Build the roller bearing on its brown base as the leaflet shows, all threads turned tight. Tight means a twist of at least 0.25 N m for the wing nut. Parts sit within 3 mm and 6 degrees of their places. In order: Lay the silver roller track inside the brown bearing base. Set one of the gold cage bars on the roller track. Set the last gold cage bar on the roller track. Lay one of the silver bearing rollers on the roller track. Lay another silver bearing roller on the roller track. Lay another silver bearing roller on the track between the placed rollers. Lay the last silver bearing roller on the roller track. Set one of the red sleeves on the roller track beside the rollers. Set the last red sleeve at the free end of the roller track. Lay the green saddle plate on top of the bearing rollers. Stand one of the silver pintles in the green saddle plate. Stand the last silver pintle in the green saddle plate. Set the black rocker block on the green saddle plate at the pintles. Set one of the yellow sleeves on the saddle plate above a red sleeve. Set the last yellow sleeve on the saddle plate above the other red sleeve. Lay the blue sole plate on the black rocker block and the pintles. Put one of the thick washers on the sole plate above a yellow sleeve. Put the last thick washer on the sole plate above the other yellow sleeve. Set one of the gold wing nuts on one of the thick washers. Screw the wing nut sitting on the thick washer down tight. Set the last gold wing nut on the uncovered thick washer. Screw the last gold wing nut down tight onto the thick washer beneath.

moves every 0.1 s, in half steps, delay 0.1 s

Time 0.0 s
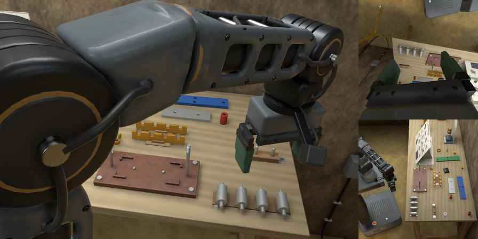C537 R538593342500600500403500476094e473531289

hold
B504500494
B514500480
B526499461
B535498445
R501500502 B540498439
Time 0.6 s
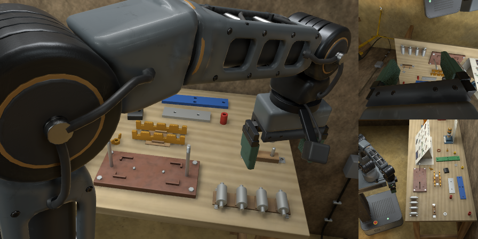C537 R543593345500600500401500486094e474531298

R502500499 B539498443
B533498453
B522499468
B511500487
R499498498 B511500491
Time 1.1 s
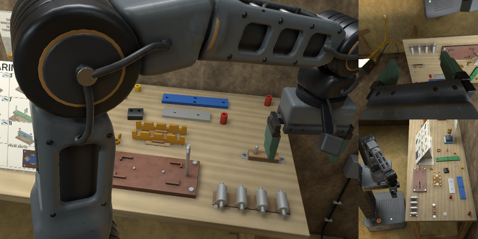C537 R551593347500600500400500501094e476531311

B524499481
R501502504 B538499467
B543498464
B536499469
B522499482
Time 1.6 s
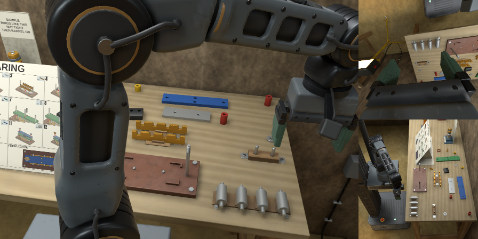C537 R557593355500600500401500511094e478531325

R499498499
hold
hold
hold
hold
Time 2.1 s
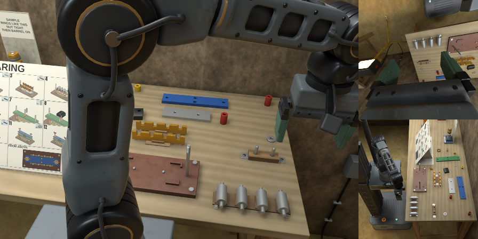C537 R558593357500600500401500512094e479531330

hold
R491510519500494500481
R483522542500484500500
R473534565500476500500
R466544581500472500500
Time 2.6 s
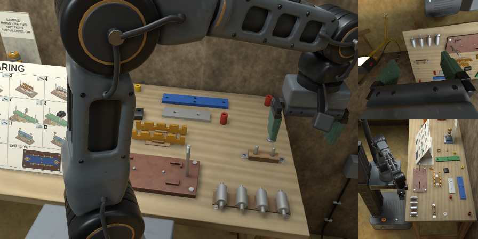C537 R555597365500600500400500502094e479532331

R462548588500468500500
R461548589500466500500
R461550589501466501500
R461550592501466501500
R461550592501466501500
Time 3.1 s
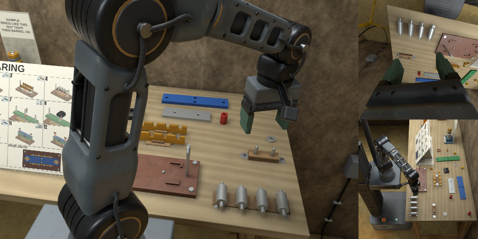C537 R545609386500600500403500474075e482532336

R461548592501468499500
R461548592501468499500
R461550592501466501500
R462550591501466501500
R462550591501466501500
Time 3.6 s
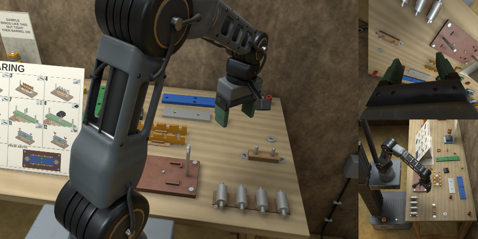C537 R533624414500600500418500443075e489537352

R461550592500466500500
R461550592500466500500
R461550592503466500500
R462550591503468500500
R462550591500468500500
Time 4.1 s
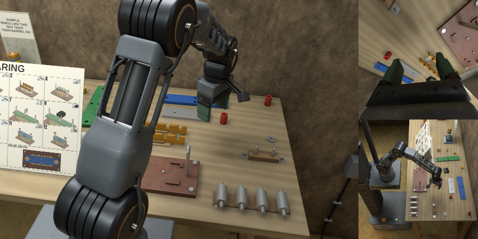C537 R523637438500600500439500420075e491547370

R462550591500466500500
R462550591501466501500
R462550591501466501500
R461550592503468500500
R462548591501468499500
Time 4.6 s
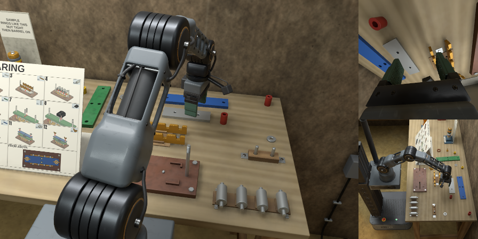C537 R513649460500600499464499407075e491561385

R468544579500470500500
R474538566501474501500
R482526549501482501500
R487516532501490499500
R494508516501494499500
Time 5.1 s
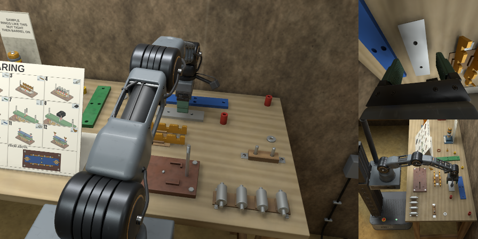C537 R505659478500600499486499401075e488582399

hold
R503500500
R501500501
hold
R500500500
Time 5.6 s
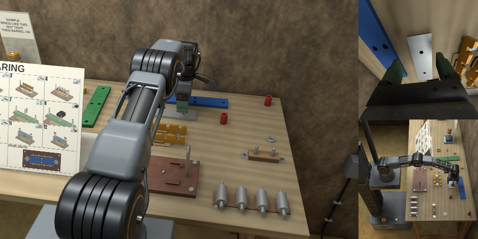C537 R505659479500600500488500401075e488585400

R499500499
R484498499500502500500
R467498500
R457496499
R455496499500502500500
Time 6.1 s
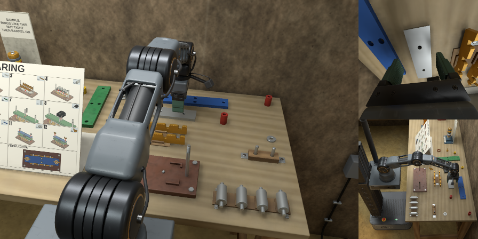C537 R500659479500600500487500401075e486584400

R463498499
R473498500
R487500499
hold
hold
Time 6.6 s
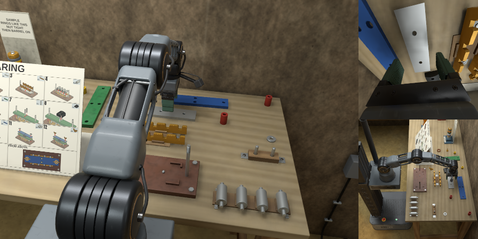C537 R493659478501600500486500401075e482581399

R501516499
R501532499
R500540500
R500540500
R499534499
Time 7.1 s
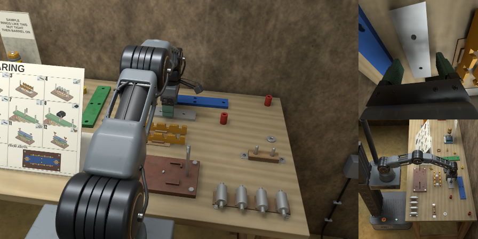C537 R493665478500600500486500401075e482583400

R500522500
R500510500
hold
hold
R500500500500500500468
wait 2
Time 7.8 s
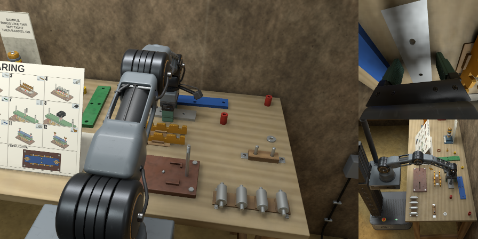C537 R493670478500600500486500401075e482586401

hold
hold
hold
hold
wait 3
R500480497
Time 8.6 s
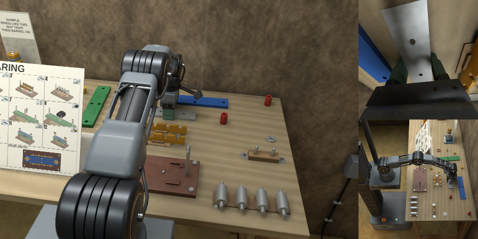C537 R493670478500600500486500401053e482586401

R500460492
R502440472
R501430446
R500434426
R500446415
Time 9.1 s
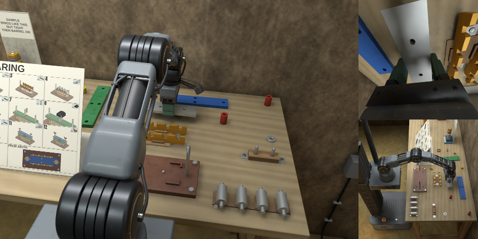C537 R493660472500600500486500401053e482574396

R499466409
R501480405
R500490402
R499494407
R498496419
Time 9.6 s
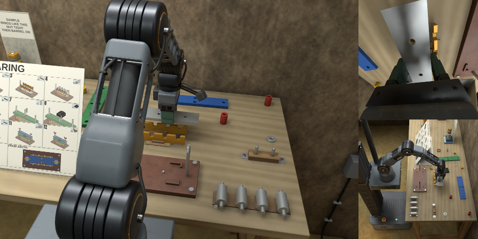C537 R493652447500600500486500401053e481552380

R499496434
R501494452
R500494467
R499496486
hold
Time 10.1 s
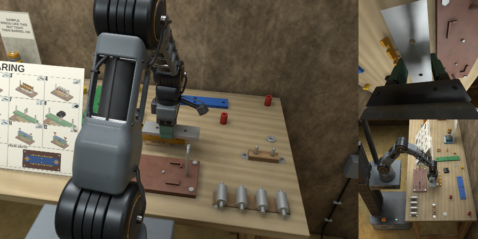C537 R493652431500600500486500401053e480545371

hold
R501496499 B496500501
B484500501
B470500498
B465501492
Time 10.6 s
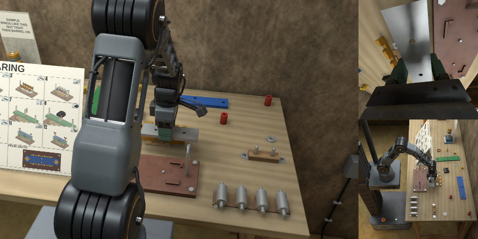C537 R491653429500600500488500401053e479545368

B473501489
B488501491
hold
hold
hold
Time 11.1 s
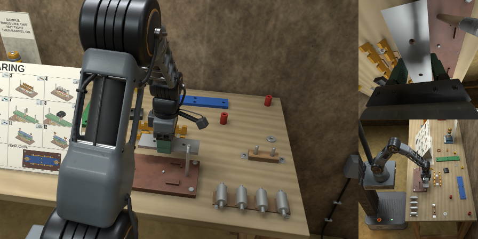C537 R492652417500600500486500401053e479545357

hold
hold
hold
hold
hold
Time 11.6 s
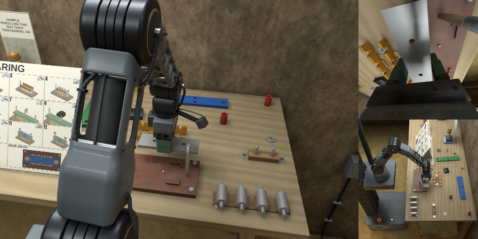C537 R492652417500600500486500401053e479545357

R497496500 B500500500
R479496508
R457496514
R430494520
R418496512
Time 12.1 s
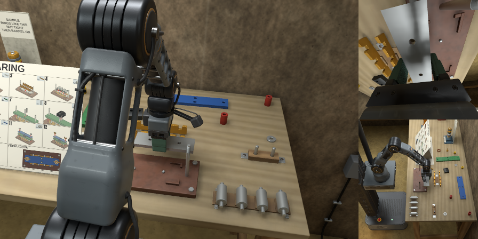C537 R485652419500600500486500401053e475545358

R445506471500498500500
R483518430501498501500
R510526419
R516530436
R513530463
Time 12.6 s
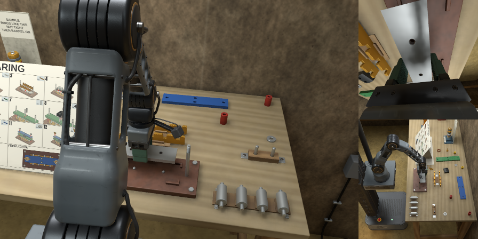C537 R477656409500600501487501401053e473542354

R506524484
R501512496
hold
hold
hold
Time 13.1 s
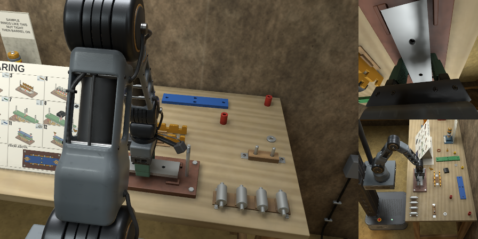C537 R478662404500600500487500401053e474543356

R500498500
R499500499500500497500
R499502499
R499504499
R500504500
R500504500
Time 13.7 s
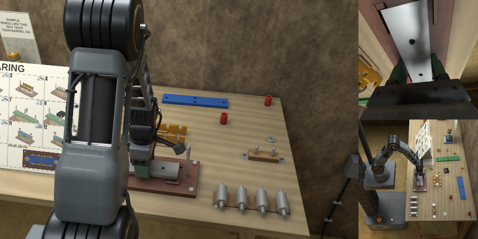C537 R478664404501600500487500401053e473544357

R501506499
R501510499
hold
R500496500500500500500
hold
hold
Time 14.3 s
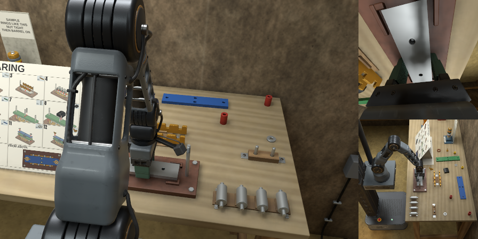C537 R478664404500600500487500401053e474544357

hold
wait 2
R500492500500500497500
R500488500
hold
hold
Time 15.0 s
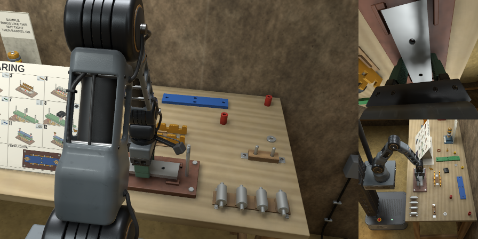C537 R478663404501600500487500401053e473544356

hold
hold
R499500499500500497500
hold
hold
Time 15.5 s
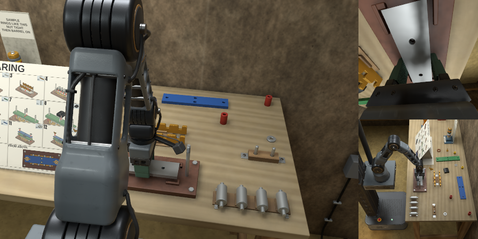C537 R478664404502600500487500401053e473544356

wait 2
R500498500
R500500500
R503502500
R503502500
hold
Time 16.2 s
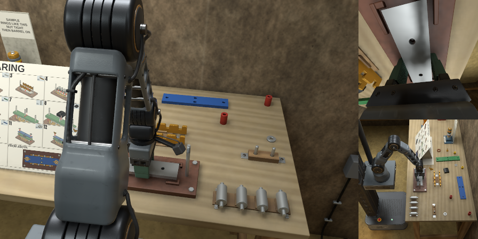C537 R478664404501600500487500401053e473544357

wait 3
R501502499
R500500497
R499500499
R499500501
R499502504
hold
R500500503
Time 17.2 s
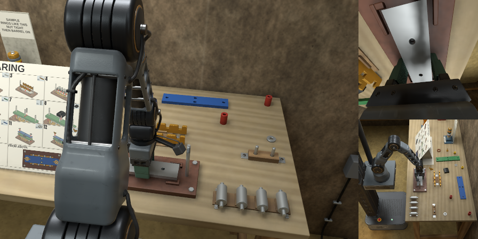C537 R478664404501600500487500401053e473544357

R503500503
hold
R500500500
R500500500
hold
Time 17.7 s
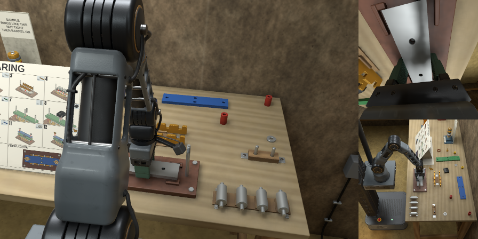C537 R478664404501600501487501401053e473544357

R501502501
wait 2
R500500500
R500496497
R500498497
R501500499
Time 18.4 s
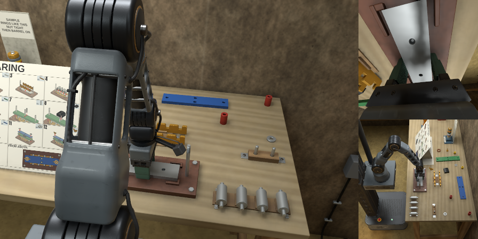C537 R478665404502600500487500401053e473545358

R501500499
R500502500
R499502499
R499502499500500500500
hold
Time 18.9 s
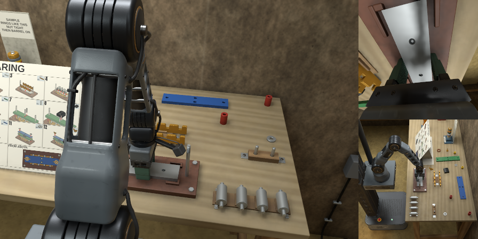C537 R478666404503600500487500401053e473545358

R501502499499500499500
hold
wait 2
R500496500500500500500
hold
hold
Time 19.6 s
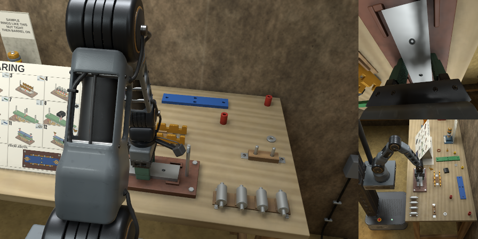C537 R478666404503600500487500401052e473545358

hold
hold
R500500500500500500510
R500500500500500500508
hold
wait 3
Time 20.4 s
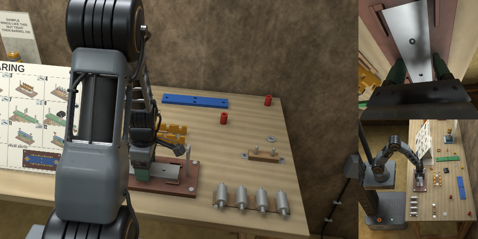C537 R478666404503600500487500401062e473545358

hold
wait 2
R500482500
R502464504
R507458528
R512466558500500500469
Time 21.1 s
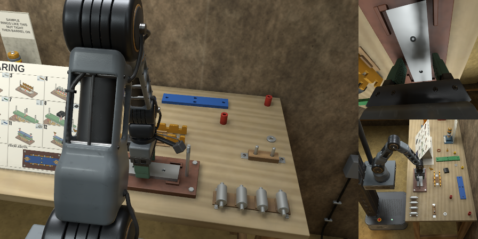C537 R478662404503600500487500401060e473543356

R516478580
R518490587500500503500
R519498591
R519500588
R516500574501500501500
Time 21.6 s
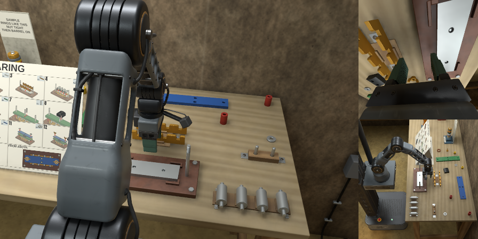C537 R482657425501600500487500401049e475549364

R512500560
R509500544
R505500530
hold
hold
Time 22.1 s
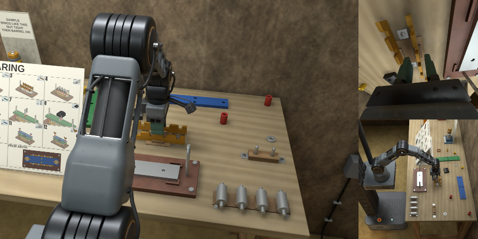C537 R485657440501600500487500401029e477557372

R500500500
hold
R500502500
R499512499
R497524497
R497532497
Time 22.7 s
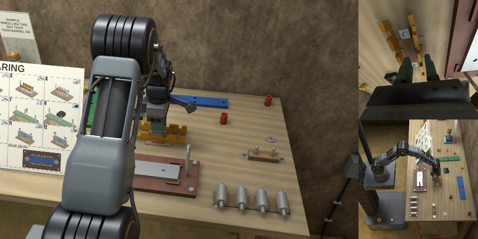C537 R485658440501600500487500401029e477558372

R499534499
R499528499
R500520500
R500508500
hold
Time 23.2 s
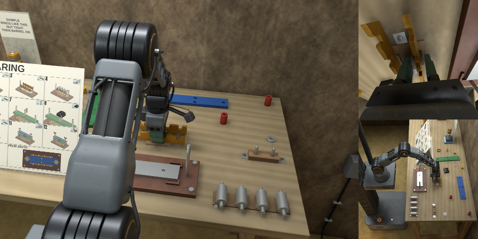C537 R485665440501600500487500401029e477561375

R500500500501500501470
hold
hold
hold
hold
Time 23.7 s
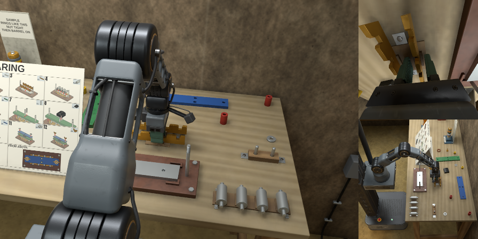C537 R485666440500600501487501401029e477561375

hold
hold
hold
hold
hold
R500478500
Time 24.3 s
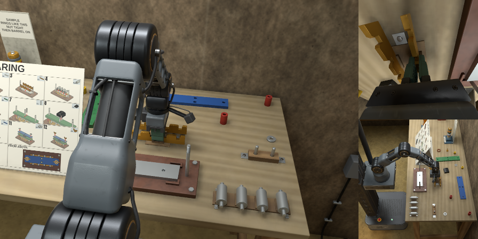C537 R485665440500600501487501401008e477561375

R500454500
R498426496500500500500
R497408492
R497398489
R495396485
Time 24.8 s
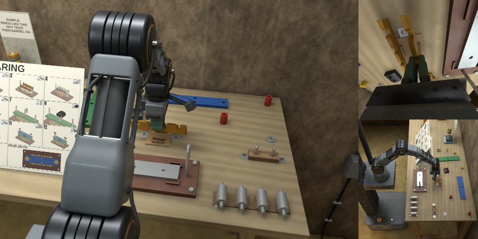C537 R485649439500600501487501401008e476552366

R492398476
R489404465499500501500
R482418445500500503500
R475436427500500503500
R471462413500500503500
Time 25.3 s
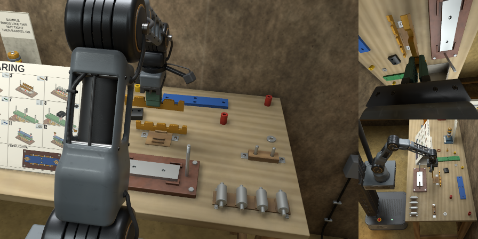C537 R482626430499600501487501401008e474542353

R471486405499500504500
R471514405499500504500
R471536411499500504500
R476562429
R484580450500500503500
